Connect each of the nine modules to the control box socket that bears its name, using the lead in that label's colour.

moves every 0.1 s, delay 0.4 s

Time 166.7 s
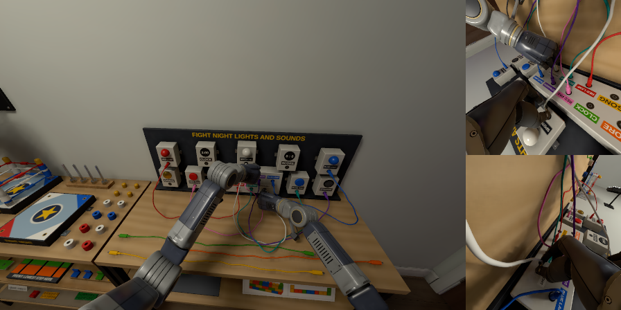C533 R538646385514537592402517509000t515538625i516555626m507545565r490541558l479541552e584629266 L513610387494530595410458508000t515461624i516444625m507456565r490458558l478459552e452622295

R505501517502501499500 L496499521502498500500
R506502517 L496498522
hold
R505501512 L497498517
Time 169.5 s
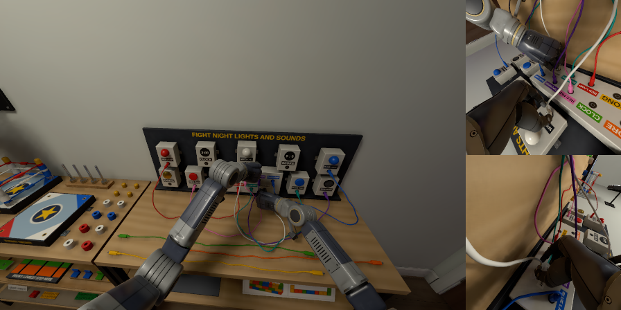C533 R536644383518540590402517512007t515531625i516563625m506544574r490540566l478539560e582629266 L515607385492530595409459505008t516470625i516437625m506457573r490458564l478460558e454622295

R503493478493517507500 L478498479501491496500
R504494478494517507500 L475499479501491496500r500501501l501500500
R505494478495518507500 L473499479501490496500
R505494477495518506500 L470499479501489496500
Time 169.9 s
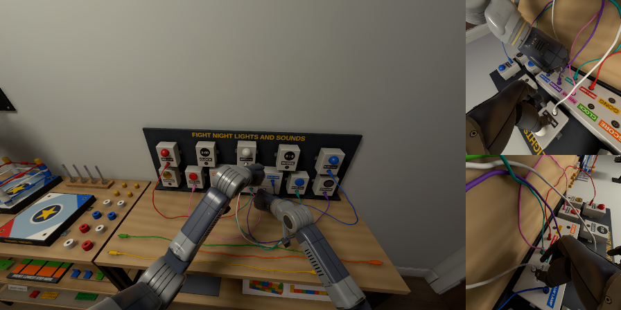C533 R536640374532550581405511530007t515531625i516563625m506544574r490540566l478539560e576634262 L513604377482530594407463494008t516470625i516437625m506456574r490459565l478461559e455624292

R506495477496518506500 L468499479500489496500
R507497477498518506500 L466499480500488496500
R507498476500518504500 L462500481501486495500
R509499476501518503500 L458503481501485494500
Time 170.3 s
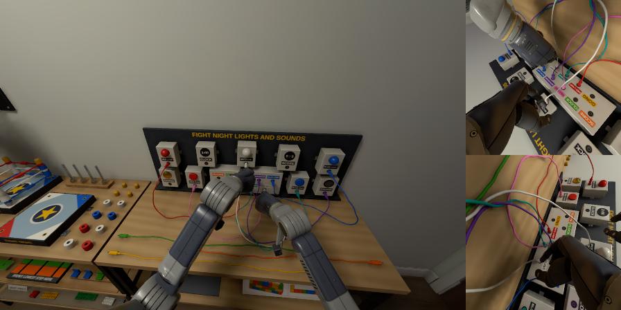C533 R539637363546561564417505556007t515531625i516563625m506544574r490540566l478539560e568638257 L499603366469530590407470478008t516470625i516437625m506456574r490460566l479461560e452632282

R510499477501517503500 L454505482501484494500
R511499479502516502500 L452508485501484494500
R512500481502515501500 L451511487502484494500
R512501482501513501500 L451513489502484494500
